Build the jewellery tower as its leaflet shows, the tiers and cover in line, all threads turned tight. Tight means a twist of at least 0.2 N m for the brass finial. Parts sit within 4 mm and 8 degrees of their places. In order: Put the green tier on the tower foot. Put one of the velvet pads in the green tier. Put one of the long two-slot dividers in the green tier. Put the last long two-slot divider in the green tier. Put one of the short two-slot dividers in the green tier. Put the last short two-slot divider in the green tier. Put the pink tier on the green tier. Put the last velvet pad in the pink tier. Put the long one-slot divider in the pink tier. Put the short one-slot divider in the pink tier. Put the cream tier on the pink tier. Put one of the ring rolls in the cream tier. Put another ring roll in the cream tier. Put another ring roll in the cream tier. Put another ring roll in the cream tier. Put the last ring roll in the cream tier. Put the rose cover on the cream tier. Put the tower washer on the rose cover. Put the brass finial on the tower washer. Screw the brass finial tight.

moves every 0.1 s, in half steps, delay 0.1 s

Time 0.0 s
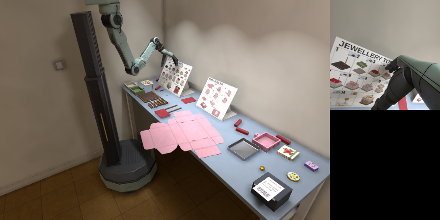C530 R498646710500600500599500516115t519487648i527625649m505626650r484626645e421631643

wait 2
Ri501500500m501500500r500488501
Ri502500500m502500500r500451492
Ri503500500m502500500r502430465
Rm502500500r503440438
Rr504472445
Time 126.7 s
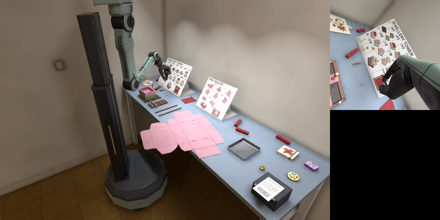C530 R493664665519597488545502590003t520540648i521572650m508553589r486549579e430636575

R560500482504480506500m499500500
R560500482501480507500
R560500482501478507500
R560500482502478505500
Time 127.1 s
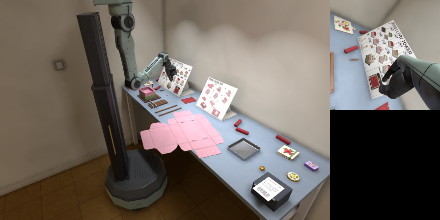C530 R506664662516599494529502596003t520540649i521572651m508553590r486548580e435636580

R561500483502480505500
R561498484501480507500
R561498484501478507500
R559502484499478506500
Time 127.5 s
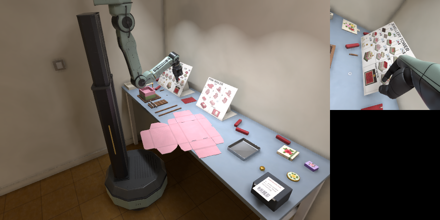C530 R518664659512599497515501599003t520540649i521572651m507553590r486548580e444635585

R559504484499480506500
R559508484501480507500
R556514485501480507500
R552520485499482506500
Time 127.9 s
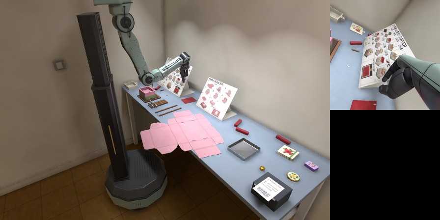C530 R531666655507600499498501600003t520540649i521572651m507553590r486548580e458631589

R548526487499484506500
R541534488500486504500
R536540490501488503500
R528544493499490502500
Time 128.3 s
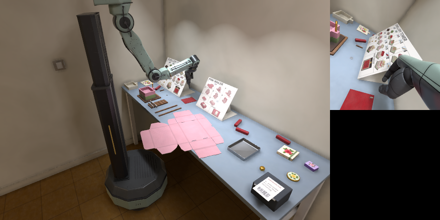C530 R541672652502600500485500599003t520540649i521572651m507553590r486548580e470626592

R520546494499492502500
R515548496
R510550498500496500500
R504550497
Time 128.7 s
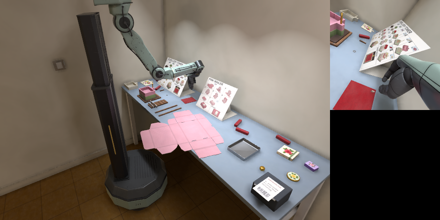C530 R546682651500600500478500598003t520540649i521572651m507553590r486548580e477623593

R503546499
R503540499
R500534500
R498526499
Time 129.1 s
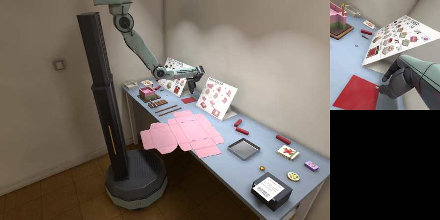C530 R547693651500600500477500597003t520540649i521572651m507553590r486548580e479621594

R500516500
R500506500
hold
hold
